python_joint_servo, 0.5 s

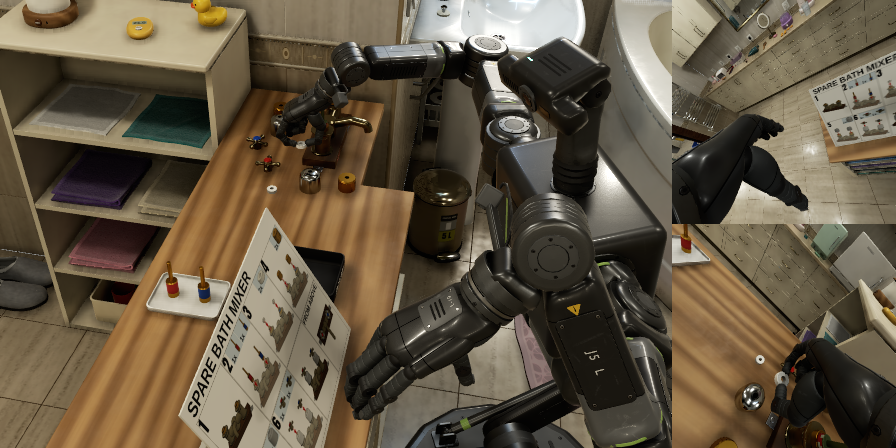R joints 96 102 -81 112 79 -62 24, 406 -519 905, -1 0 -100, 98 -19 -1, 8, tips 19 30 107, 20 62 109, 6 45 62, -10 42 56, -22 42 51. L joints 130 65 -59 93 89 -116 27, 406 393 1215, 0 0 -100, -100 0 0, 96, tips 15 12 123, 21 -106 124, 4 -106 125, -13 -107 122, -28 -104 102. Torso joints 192. Base. Camera 579 870 1838, -14 -76 -64, -99 16 2
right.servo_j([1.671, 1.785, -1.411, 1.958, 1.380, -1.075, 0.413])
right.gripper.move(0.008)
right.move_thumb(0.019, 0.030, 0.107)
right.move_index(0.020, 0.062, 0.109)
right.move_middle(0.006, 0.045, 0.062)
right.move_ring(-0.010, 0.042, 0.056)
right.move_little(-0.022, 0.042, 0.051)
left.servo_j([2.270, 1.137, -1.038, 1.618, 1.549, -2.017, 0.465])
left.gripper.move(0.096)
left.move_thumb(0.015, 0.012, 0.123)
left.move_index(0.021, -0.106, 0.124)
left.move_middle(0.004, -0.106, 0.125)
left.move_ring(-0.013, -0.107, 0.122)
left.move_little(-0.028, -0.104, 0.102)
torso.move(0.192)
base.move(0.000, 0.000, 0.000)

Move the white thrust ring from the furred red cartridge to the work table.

right.servo_j([1.550, 1.641, -1.504, 2.033, 1.111, -0.958, 0.743])
right.gripper.move(0.000)
right.move_thumb(0.018, 0.040, 0.102)
right.move_index(0.020, 0.048, 0.102)
right.move_ring(-0.011, 0.043, 0.056)
